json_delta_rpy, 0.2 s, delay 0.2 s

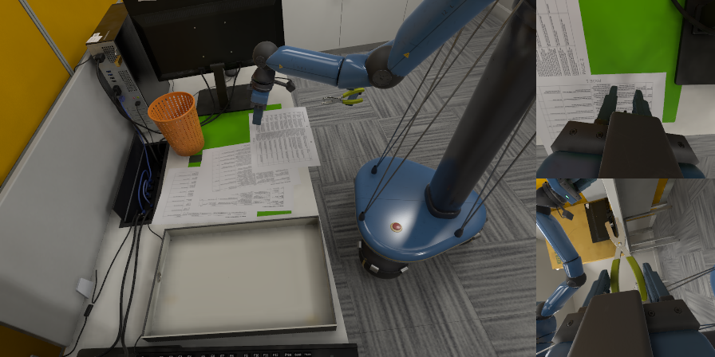R 307 -138 736, 31 95 -2, -3 -1 -100, 60. L 621 67 798, 25 0 -97, 0 -100 0, 30. Base. Camera 402 849 1436, 18 -62 -76, -98 -14 -11

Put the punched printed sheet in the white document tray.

{"right": {"grip": 0.63}, "left": {"position": {"x": -41.9, "y": 1.9, "z": 7.8}, "rotation": {"roll": 0.1, "pitch": -0.4, "yaw": 0.0}}}
